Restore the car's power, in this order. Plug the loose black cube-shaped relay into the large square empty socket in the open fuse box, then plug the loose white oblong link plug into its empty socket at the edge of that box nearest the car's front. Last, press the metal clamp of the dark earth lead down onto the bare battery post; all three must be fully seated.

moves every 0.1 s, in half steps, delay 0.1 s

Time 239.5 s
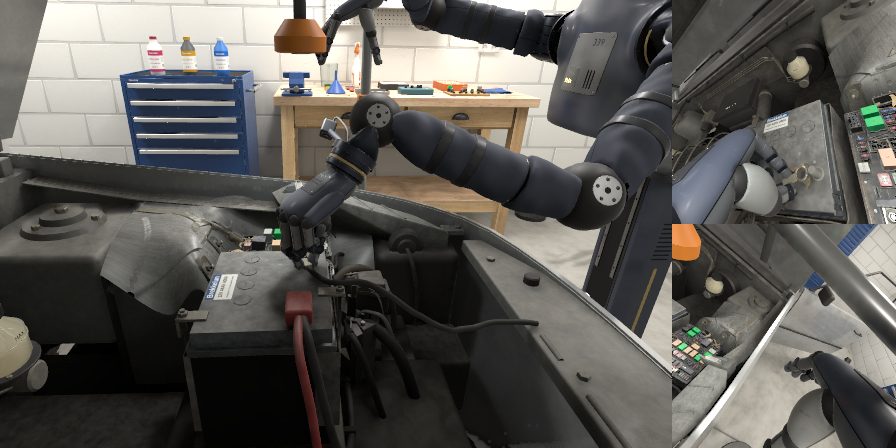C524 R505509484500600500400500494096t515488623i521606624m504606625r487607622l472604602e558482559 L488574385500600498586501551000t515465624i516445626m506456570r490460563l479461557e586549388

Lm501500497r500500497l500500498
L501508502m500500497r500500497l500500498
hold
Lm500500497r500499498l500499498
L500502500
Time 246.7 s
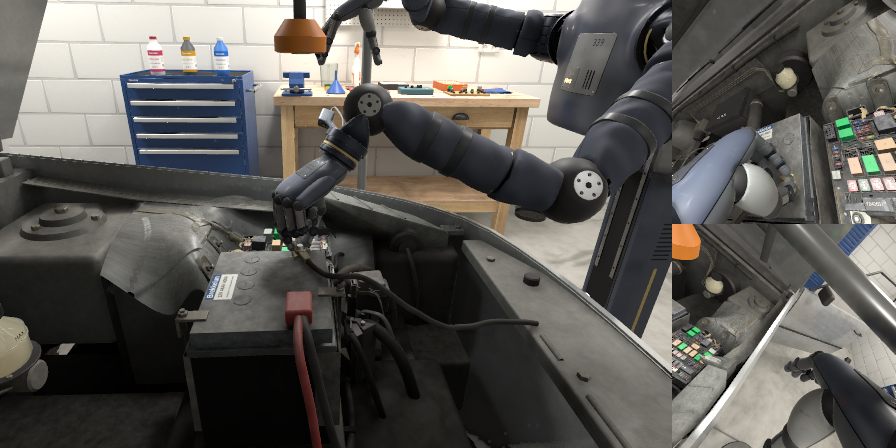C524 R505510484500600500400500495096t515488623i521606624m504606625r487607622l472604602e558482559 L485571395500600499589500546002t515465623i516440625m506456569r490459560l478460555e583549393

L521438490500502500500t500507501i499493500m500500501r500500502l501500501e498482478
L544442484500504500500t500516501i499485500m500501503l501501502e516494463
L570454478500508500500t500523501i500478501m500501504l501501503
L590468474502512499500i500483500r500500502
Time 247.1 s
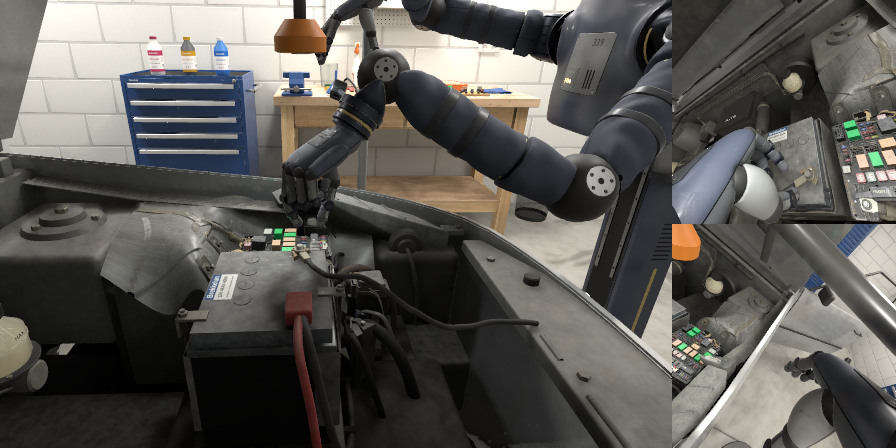C524 R505509484500600500400500494096t515488623i521606624m504606625r487607622l472604602e558482559 L492559392500600499590501544018t515476624i515429625m506456571r490459562l478460557e583546388

L599478475500514497500m500500502r500500502
L599484477500514497500r500500502l500500501
L593488480502512499500r500500502
L578490484502510499500m500500501
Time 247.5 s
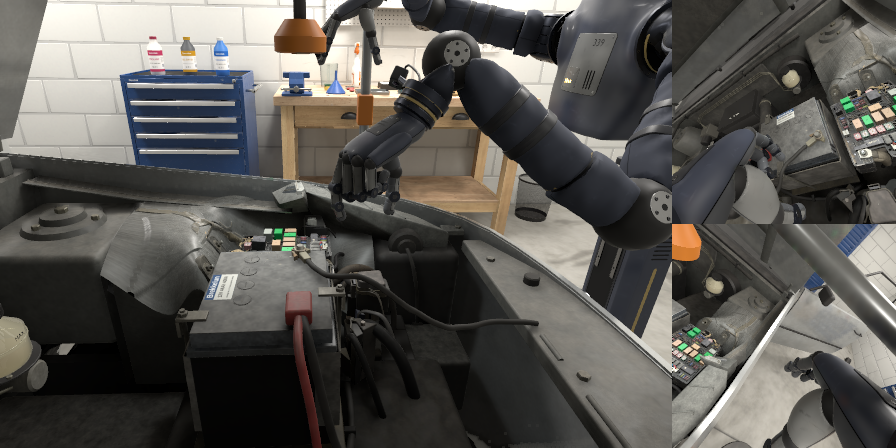C524 R505509484500600500400500494096t515488623i521606624m504606625r487607622l472604602e558482559 L512554387500600499594501535039t515490625i515416625m506457574r490459565l478461559e597551377

L561492485499508498500r500501501
L539496491499506498500
L517498496
hold
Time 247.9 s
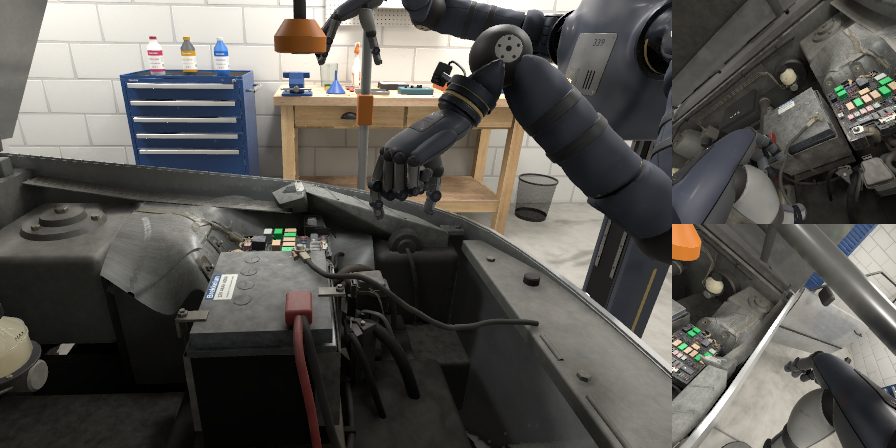C524 R505509484500600500400500494096t515488623i521606624m504606625r487607622l472604602e558482559 L524553384500600498595501530039t515491625i515416625m506457574r490460566l478461559e607553371

hold
hold
hold
hold
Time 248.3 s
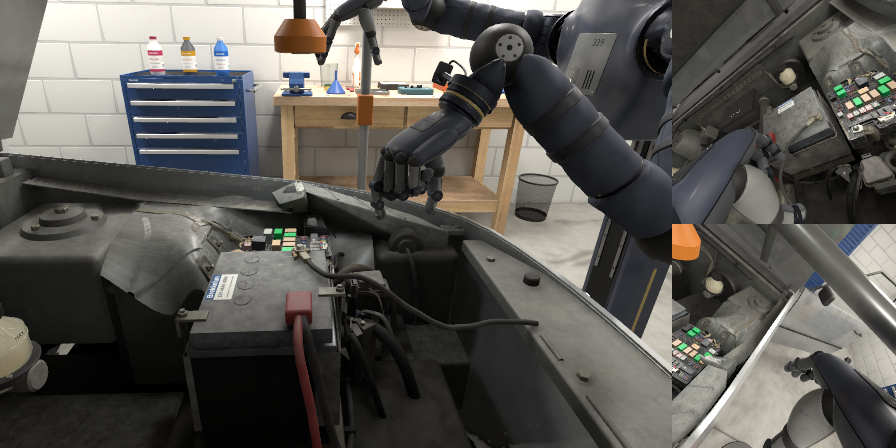C524 R505510484500600500400500494096t515488623i521606624m504606625r487607622l472604602e558482559 L524553384500600499595500530039t515491625i515416625m506457574r490460566l478461559e607553371

hold
hold
hold
hold
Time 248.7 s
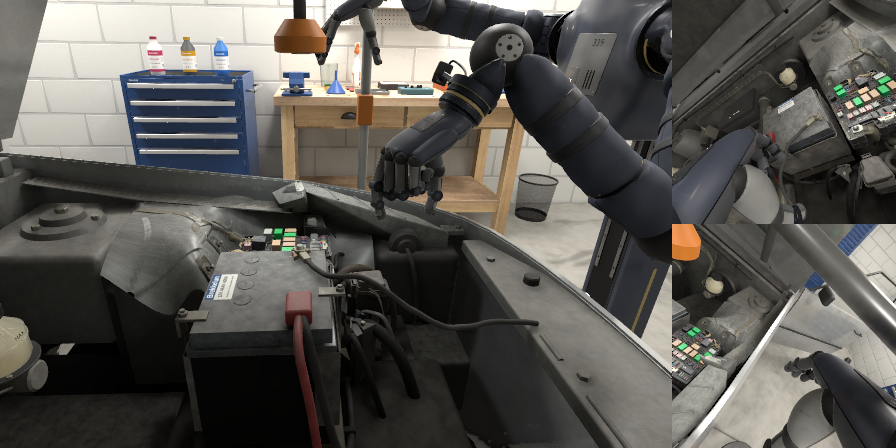C524 R505509484500600500400500494096t515488623i521606624m504606625r487607622l472604602e558482559 L524553384500600499595500530039t515491625i515416625m506457574r490460566l478461559e607553371

hold
hold
hold
hold
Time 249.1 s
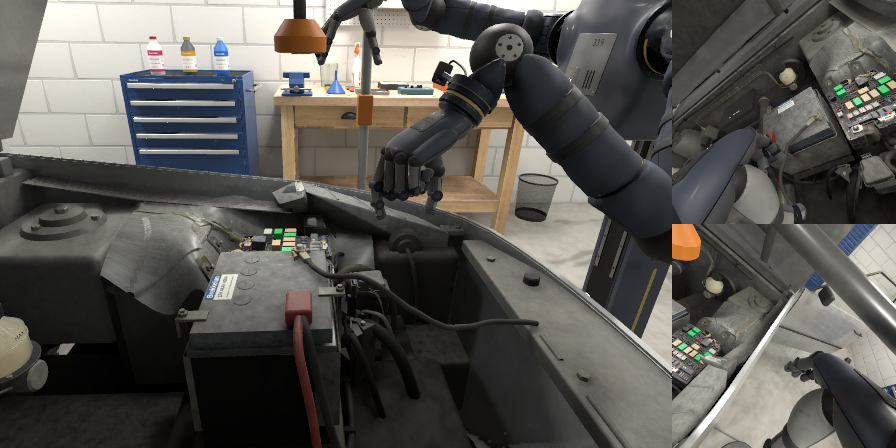C524 R505509484500600500400500494096t515488623i521606624m504606625r487607622l472604602e558482559 L524553384500600499595500530039t515491625i515416625m506457574r490460566l478461559e607553371

done
